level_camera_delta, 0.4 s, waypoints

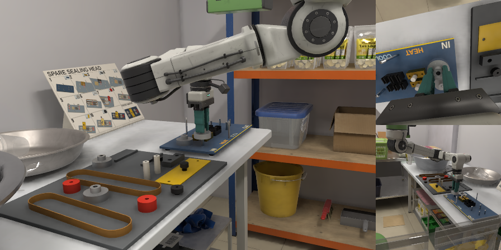R 35 272 1115, 0 100 0, -46 0 -89, 22. Base. Camera 348, -1 23 97, 100 4 0

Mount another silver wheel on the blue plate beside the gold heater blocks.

R500510500500500500490
